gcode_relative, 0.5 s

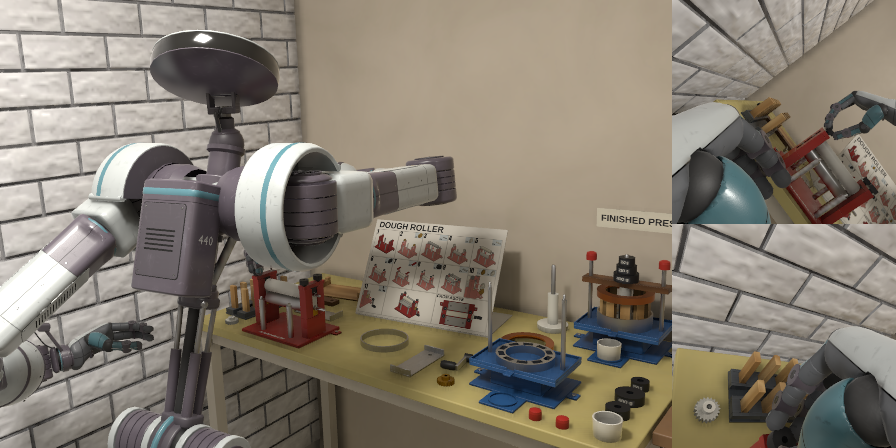R 496 269 182, 0 0 -100, 68 73 0, 13, tips 18 41 152, 34 73 154, 8 76 154. L 135 369 82, 46 -89 -4, -89 -46 -3, 60, tips 21 -18 153, 30 -98 155, 6 -98 155. Base. Camera -933 -864 675, 84 50 -20, 51 -86 -5

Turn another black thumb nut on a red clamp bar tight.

T1 G91 G1 X-0.3 Y-0.6 Z0.0 A0.0 B-0.2 C-21.3 S0.2
T1 M100 (thumb) 0.7 3.0 -2.0
T1 M100 (index) -0.1 -1.2 -1.1
T1 M100 (middle) -0.1 -2.0 -1.0
